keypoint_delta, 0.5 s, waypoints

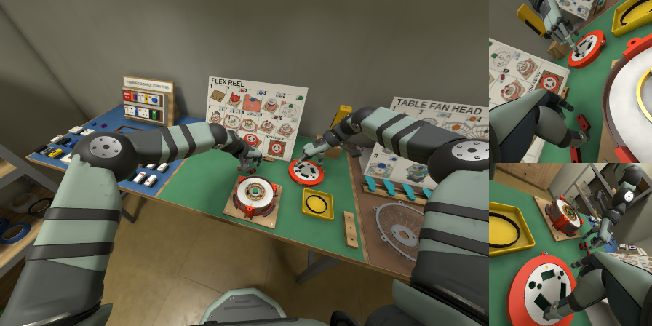R 246 466 433, -1 100 0, -100 -1 -3, 55, tips 13 -7 104, 12 86 105, 5 37 62, -8 34 55. L 34 489 441, 0 100 1, -79 0 -61, 27, tips 13 -11 105, 13 -66 106, 5 -36 62, -8 -34 55. Base. Camera 521, 0 72 69, 100 0 0

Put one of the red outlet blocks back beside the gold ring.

R500500500504500500495500500i500499500m500500500r500500500 L499520501506501506493500496t500494500i500507500m499500500r500500500 B500500500
